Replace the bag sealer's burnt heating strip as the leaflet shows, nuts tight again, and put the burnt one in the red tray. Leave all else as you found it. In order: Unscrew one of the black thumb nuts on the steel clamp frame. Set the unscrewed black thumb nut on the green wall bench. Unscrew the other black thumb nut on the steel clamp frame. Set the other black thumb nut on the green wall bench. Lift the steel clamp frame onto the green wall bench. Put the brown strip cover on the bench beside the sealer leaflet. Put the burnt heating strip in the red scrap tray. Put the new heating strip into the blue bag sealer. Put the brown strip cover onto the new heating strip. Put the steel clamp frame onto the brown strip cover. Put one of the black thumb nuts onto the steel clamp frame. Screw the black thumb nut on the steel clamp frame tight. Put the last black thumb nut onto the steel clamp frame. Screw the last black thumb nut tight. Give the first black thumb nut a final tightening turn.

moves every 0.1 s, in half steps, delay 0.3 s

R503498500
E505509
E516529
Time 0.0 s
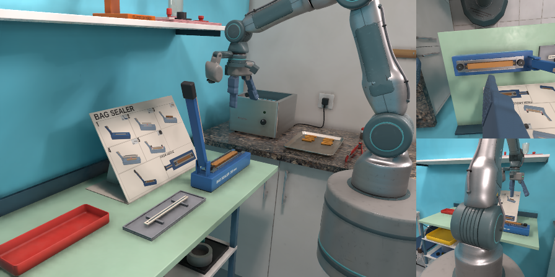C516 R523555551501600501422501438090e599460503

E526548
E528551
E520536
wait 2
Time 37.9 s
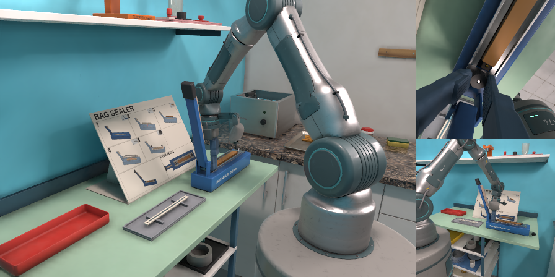C516 R505604522509599488595487471024e536476470

R504498497500500500510
R504498497500500502504
R504498497500502502500
R500492500502516508500
R498488500505532513500
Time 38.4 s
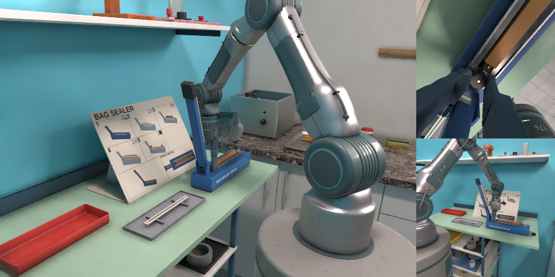C516 R505604522511599489598487482027e536476470

R502488500505544511506
R502492493501548504500
R492496486500532500500
R487498484500512500500
R495498499
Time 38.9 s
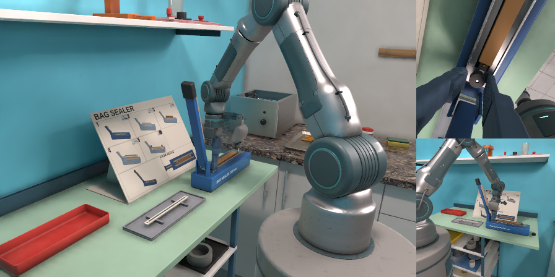C516 R505603522502599490592495462031e540474469

R509498518
R517498532
R519498528
R510498505
R498496480
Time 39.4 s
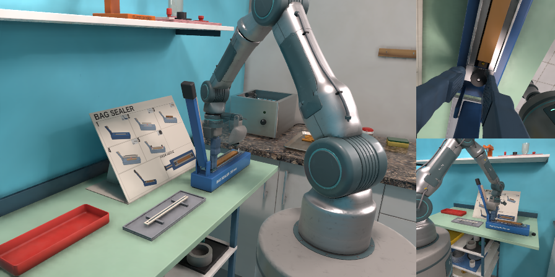C516 R504603522500599489586494449034e539474469

R488496468
R482496474
R492498498
R507498519
R519498531
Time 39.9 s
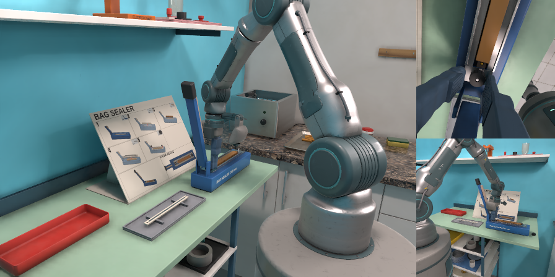C516 R504603521500599490586495449034e540473468

R519498528
R509498504
R499498479
R488496468
R483496475
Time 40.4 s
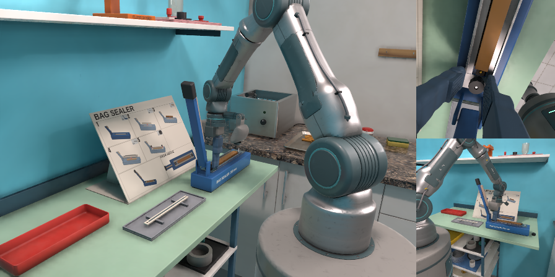C516 R506603525500599489586494449034e540475470

R492498498
R507498519
R516498530
R519498528
R510498505
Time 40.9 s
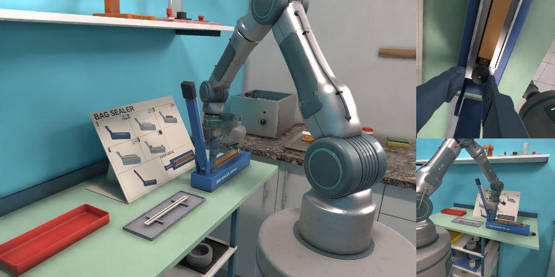C516 R503603520500599490586494450034e539474468

R499498479
R487496466
R482496474
R492498498
R508498521
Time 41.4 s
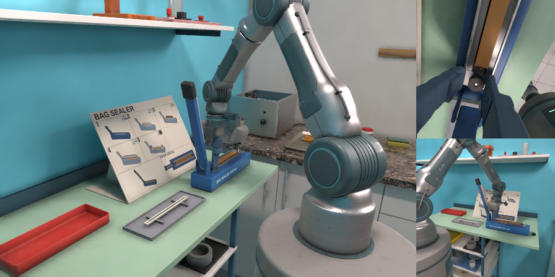C516 R505603522500599490586495449034e540474469

R517498532
R519498528
R510498505
R499498479
R487496466
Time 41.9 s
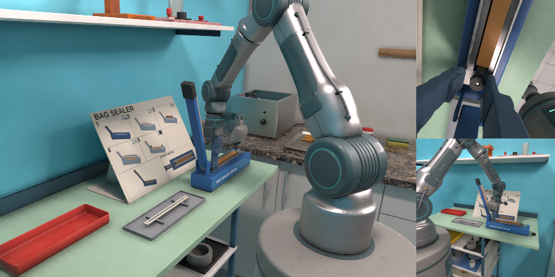C516 R505603524500599489586494450034e540474470

R482496474
R492498498
R508498521
R517498532
R519498528
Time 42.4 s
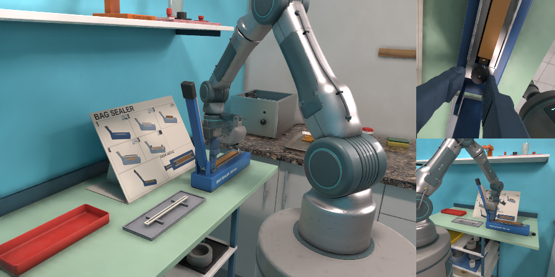C516 R503603520500599490586495450034e539473468

R510498505
R499498479
R488496468
R482496474
R492498498
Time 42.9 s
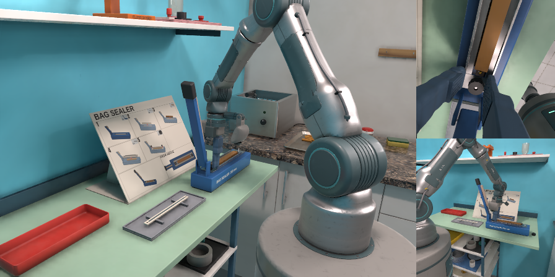C516 R506603525500599489586494450034e540475470

R507498519
R517498532
R519498528
R510498505
R498496480
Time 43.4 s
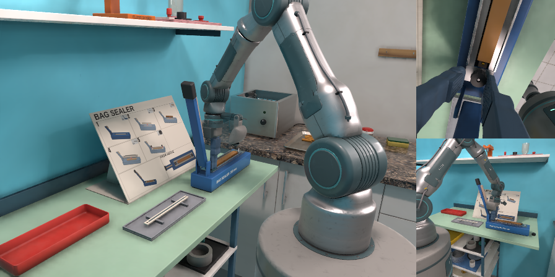C516 R505603522500599489586494449034e539474469

R486496469
R482496474
R493498497
R507498519
R517498532
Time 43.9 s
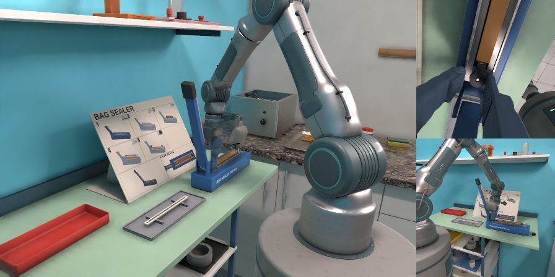C516 R504603521500599490586495449034e540474468

R519498528
R510498505
R499498479
R488496468
R483496475
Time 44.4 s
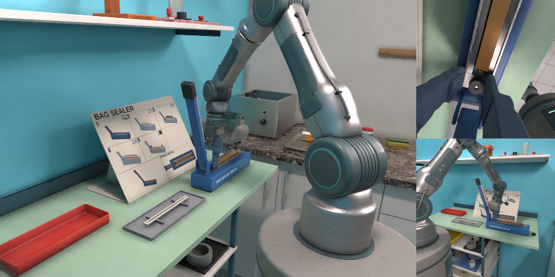C516 R506603524500599489586494450034e540475470

R492498498
R507498519
R517498532
R519498528
R510498505
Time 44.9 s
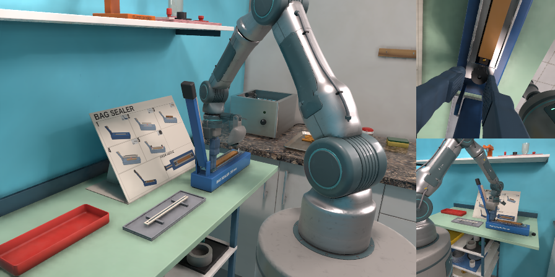C516 R503603520501599490586494450034e539474468

R500498481
R498496478
hold
hold
hold
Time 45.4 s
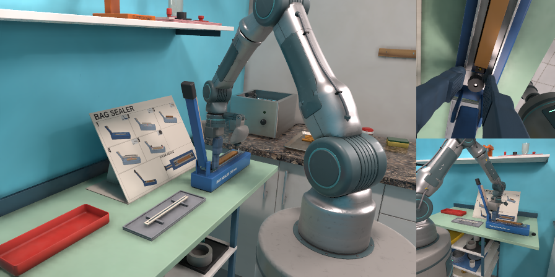C516 R506603523500599489586495450034e540474469

R491498489
R482496483
R491496496
R505498516
R515498528
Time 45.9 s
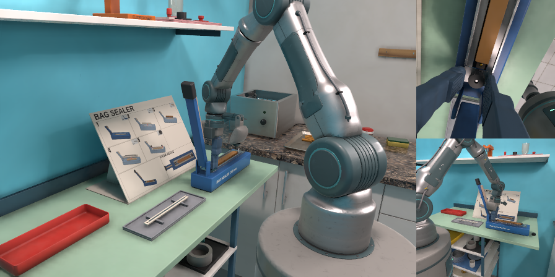C516 R505603522500599490586495449034e540474468

R518498526
R510498505
R500498481
R488494468
R483494475
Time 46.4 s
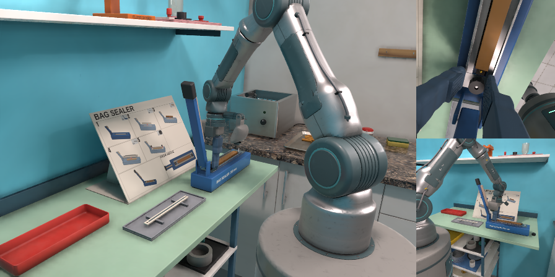C516 R506603524500599489586494450034e540475470

R492498498
R507498519
R516498530
R517498525
R509498504
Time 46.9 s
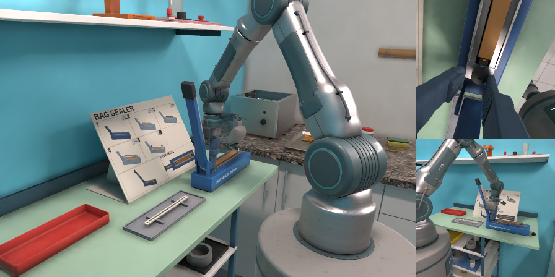C516 R504603521501599490586494450034e539474468

R500498481
R489496469
R483496475
R492498498
R507498519
